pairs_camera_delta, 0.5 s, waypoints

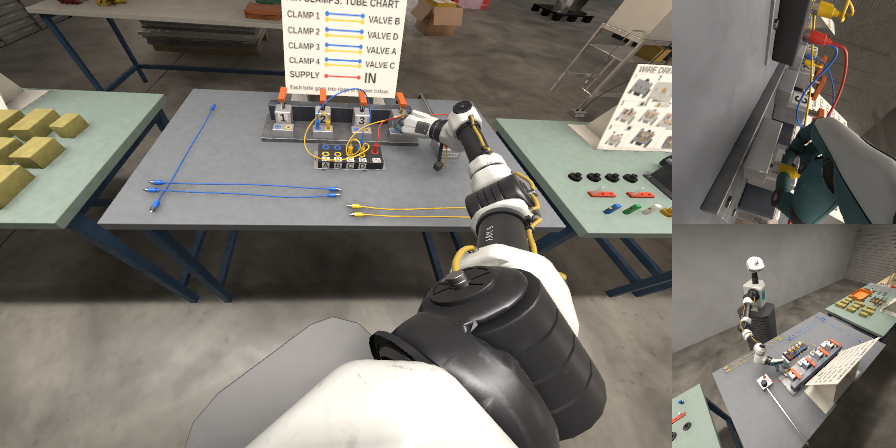R 252 -357 813, -4 -53 85, -99 -10 -10, 1, tips 17 35 105, 19 57 108, 7 45 62, -10 43 56, -22 42 51. Base. Camera 504, 6 -58 -82

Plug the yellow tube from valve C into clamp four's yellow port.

position x=-1 y=+5 z=+6 rotation rx=-0.3 ry=+0.0 rz=-0.1 grip=-1 thumb thumb_x=+4 thumb_y=+19 thumb_z=-11 index index_x=+4 index_y=-18 index_z=-12 middle middle_x=+0 middle_y=+0 middle_z=+0 ring ring_x=+0 ring_y=+0 ring_z=+0 little little_x=+1 little_y=-1 little_z=+0 | base forward=+0 left=+0 turn_left=+0.0
